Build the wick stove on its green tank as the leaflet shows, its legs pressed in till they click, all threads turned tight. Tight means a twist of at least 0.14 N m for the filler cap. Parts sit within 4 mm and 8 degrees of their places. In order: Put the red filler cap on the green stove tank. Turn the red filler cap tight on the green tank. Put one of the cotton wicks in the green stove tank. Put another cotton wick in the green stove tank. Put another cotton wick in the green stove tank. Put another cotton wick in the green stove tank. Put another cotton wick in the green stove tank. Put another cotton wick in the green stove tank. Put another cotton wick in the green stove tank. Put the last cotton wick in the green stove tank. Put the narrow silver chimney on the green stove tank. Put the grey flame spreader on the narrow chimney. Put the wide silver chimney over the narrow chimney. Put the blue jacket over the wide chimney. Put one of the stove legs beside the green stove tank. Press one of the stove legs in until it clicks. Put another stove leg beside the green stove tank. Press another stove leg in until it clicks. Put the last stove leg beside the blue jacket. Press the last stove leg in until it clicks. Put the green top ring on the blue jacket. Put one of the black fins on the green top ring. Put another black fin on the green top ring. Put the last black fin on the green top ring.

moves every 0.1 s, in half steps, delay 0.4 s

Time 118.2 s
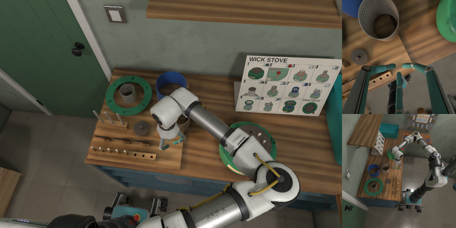C564 R484727328501600500542500409022t500483699i515509700m485509700e553642275

R346524479
R358530481
R382530485
R411526487
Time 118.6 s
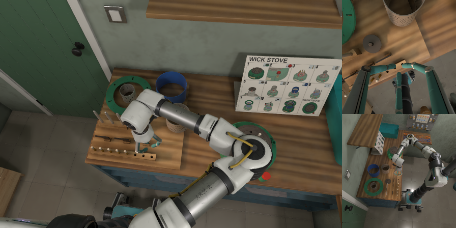C564 R460730326501600500542500409022t500483699i515509700m485509700e541645293

R441520491
R466512493
hold
hold
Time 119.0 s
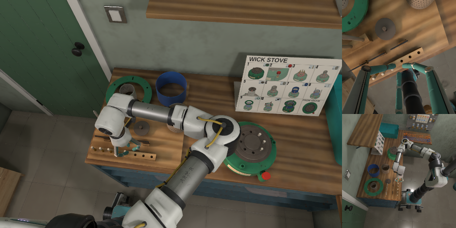C564 R441734324501600500542500409022t500483699i515509700m485509700e527650308

hold
R497498499
hold
hold
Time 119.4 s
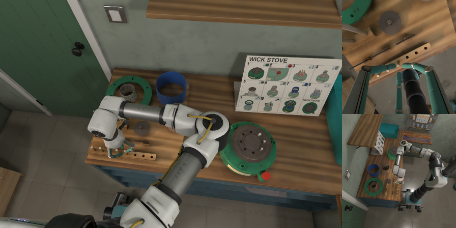C564 R437736323500600500542500409022t500483699i515509700m485509700e523652310

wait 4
R499512503
R500524504
R500534504
R499534503
R497530499
R497526499
hold
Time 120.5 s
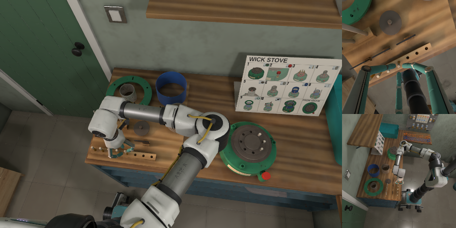C564 R437738324500600500542500409022t500483699i515509700m485509700e523653310

hold
R499502498
hold
hold
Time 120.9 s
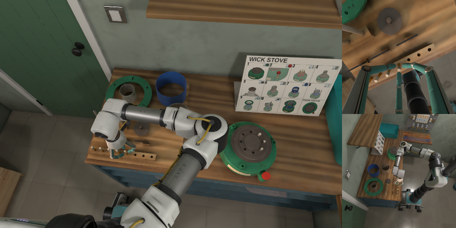C564 R437743324500600500543500409022t500483699i515509700m485509700e523656309

hold
Rt500509500i492496499m507496499
hold
Ri493496500m506496500
hold
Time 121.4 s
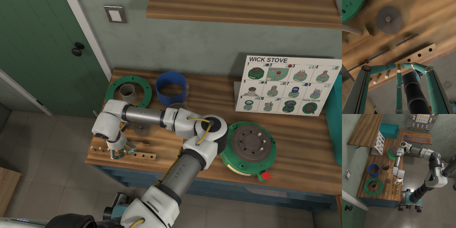C564 R438744324500600500542500409022t500483699i515509700m485509700e523656309

Rt500502500i497498500m504498500
Rt500503500i496497499m506497499
Ri494496498m507497498
Rt500504499i493496498m508496498
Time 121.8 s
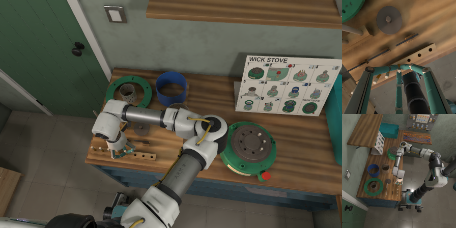C564 R438744324500600500542500409008t500490700i509505700m491505700e523656309

Rt500505498i492496497m508496497
Rt500506497i491496496m509496496
hold
hold
hold
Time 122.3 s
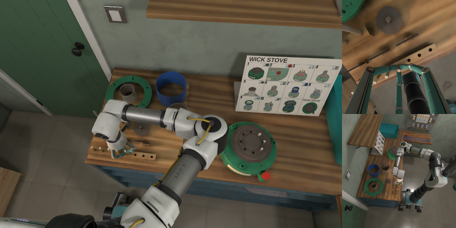C564 R438744324500600500542500409006t500491700i509504700m492504700e523656309

R497474497e506482499
R497450497e509470500
R499432498e511462500
R503428497500502500500e515462495
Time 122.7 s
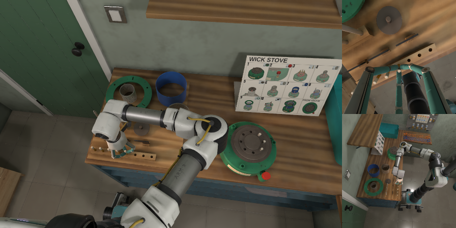C564 R438744324500600500542500409006t500491699i508505700m492505700e523656309

R521432497500504500500
R542436496500506500500
R579440495500508500500
R609442493500510500500
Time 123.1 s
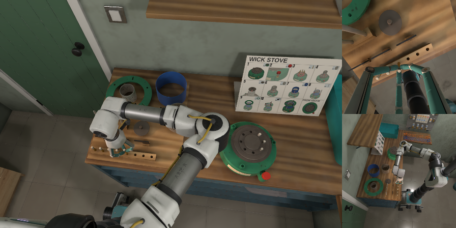C564 R438736324500600500542500409006t500491699i508505700m492505700e524651309

R633446493500512500500
R645452492499514498500
R652458491499514498500
R654460492499514498500e595472354
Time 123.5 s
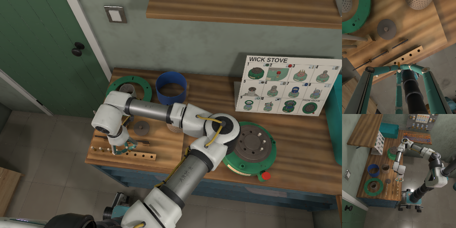C564 R447727324500600500539500408006t500491699i508505700m492505700e533646302

R653464490500514500500e583474349
R653466490500514500500
R653466490500514500500
R655468489499514498500
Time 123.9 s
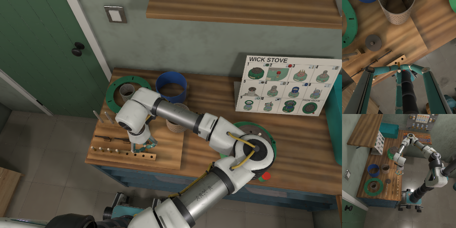C564 R470720323500600500532500405006t500491699i508505700m492505700e549642283

R655468489499514498500
R655468489499514498500
R656468491499514498500
R656472491499514498500
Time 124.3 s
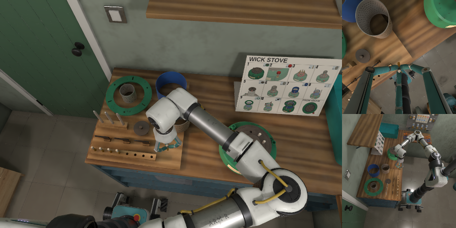C564 R494715321499600500525500403006t500491699i508505700m492505700e558639260

R659478492499514498500
R657484493499514498500
R658490495502514499500
R658492495502512499500
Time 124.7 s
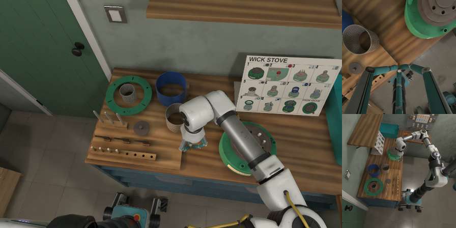C564 R518711320499600500518500402006t500491699i508505700m492505700e562638243

R660496496501512497500
R659498497501514497500
R654498496499514498500
R645498496499514498500
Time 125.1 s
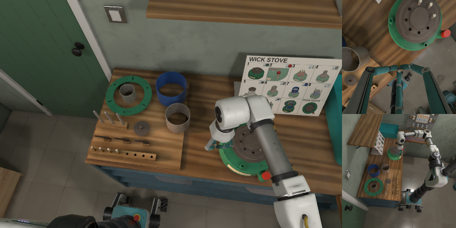C564 R542709319499600500511500401006t500491699i508505700m492505700e562638232

R623498495
R597500496501508497500
R560506497
R532512499
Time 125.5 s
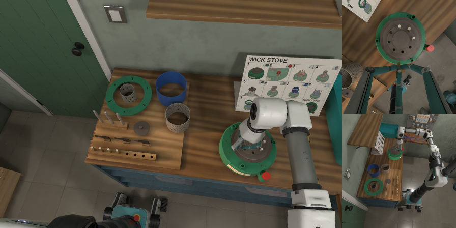C564 R566710318499600500504500400006t500491699i508505700m492505700e562638229

R511514500
R502510499
hold
R497500497
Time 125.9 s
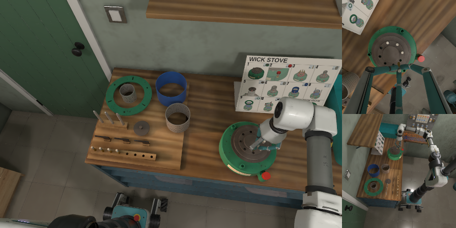C564 R579711318499600500500500400006t500491699i508505700m492505700e562638230

hold
R497498497
hold
hold
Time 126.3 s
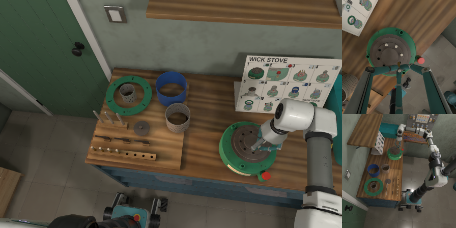C564 R579712318500600500500500400006t500491699i508505700m492505700e562638230

R497504493
R496512491
R495518489
R497520493
R496522495
R497526497
R497532499
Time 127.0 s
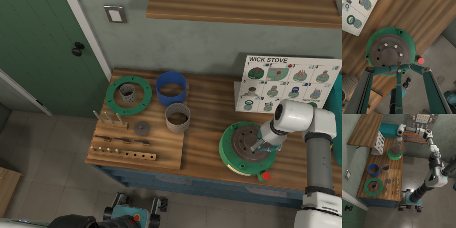C564 R579714317500600500500500400006t500491699i508505700m492505700e562638229

R498540501
R498544501
R496546500
R497532499
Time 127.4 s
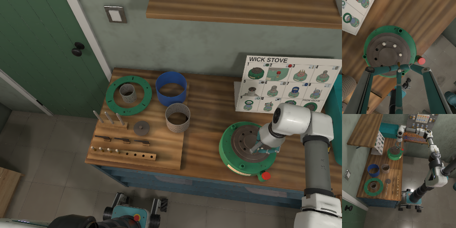C564 R579718317500600500500500400006t500491699i508505700m492505700e562638229

R497518497
hold
hold
hold
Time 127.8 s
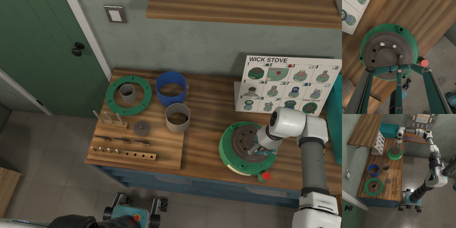C564 R579724317500600500500500400006t500491699i508505700m492505700e562639230

hold
Rt500500501i499500500m501500500
Rt500499500i500500501m500500501
Ri501500500m499500500
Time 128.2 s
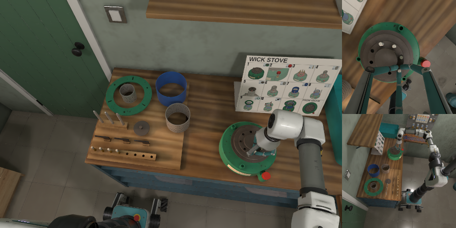C564 R579726317500600500500500400006t500491699i508505700m492505700e562639230

R497494499t500499499i501501499m499501499
R496482500t500498500i502501499m498501499
R491466500t500497500
R473460499t500494500i505503500m495503500
R451460498500498500500
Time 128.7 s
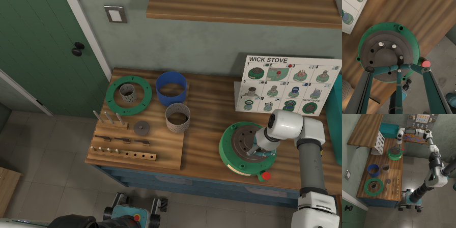C564 R579726317500600500500500400009t500490699i510505700m490505701e562639230

R417470500
R385478503500496500500t500499500
R361488503500496500500
R349496505500494500500
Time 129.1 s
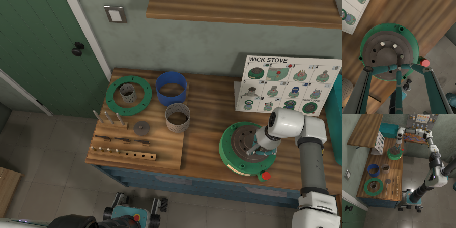C564 R578722317500600500500500400017t500485699i513507700m487507700e562639229

R342502505
R340506504499494503500
R337508503
R337510503499494503500
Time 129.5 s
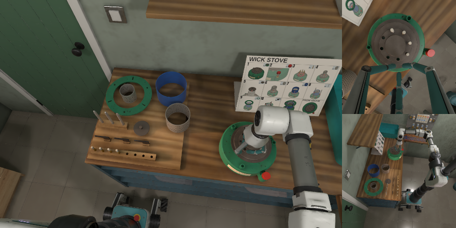C564 R561719318501600500502500400022t500483699i515509700m485509700e562638229

R339514502e498510564
R339514502500494500500
R340516504
R340516504500494500500
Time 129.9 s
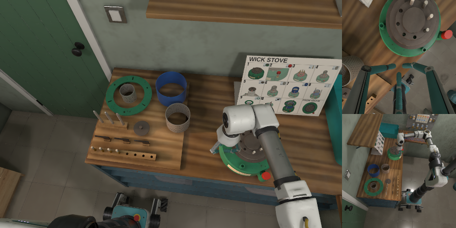C564 R538721319500600500505500400022t500483699i515509700m485509700e562640236

R339516502
R339516502501494502500
R339516502501494502500e462524616
R341516502e450524623
